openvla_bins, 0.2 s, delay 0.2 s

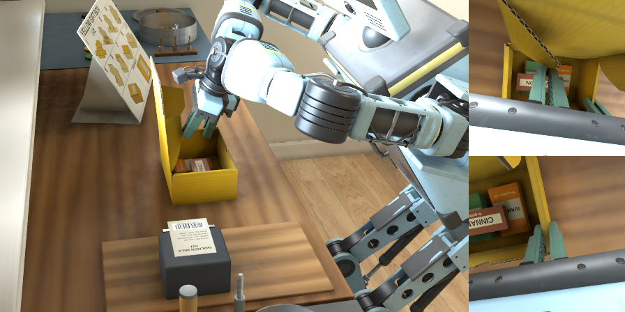R -68 -60 1672, -36 85 39, -22 -48 85, 9. L -103 -56 1492, -46 73 51, -11 -61 78, 6. Base. Camera 823, 2 -88 -48

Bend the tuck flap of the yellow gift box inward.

128 128 128 128 128 128 18 136 103 114 92 179 157 80 128 128 128
